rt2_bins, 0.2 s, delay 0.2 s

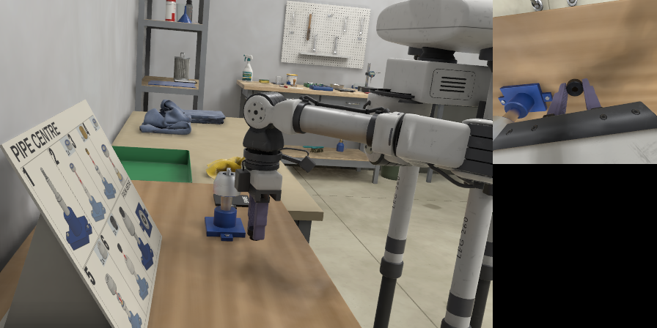R 552 144 51, -1 0 -100, -11 99 0, 29. Base. Camera 728 1038 386, -16 -96 -23, -99 14 8

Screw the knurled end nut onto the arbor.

0 132 116 160 128 128 194 255 128 128 128
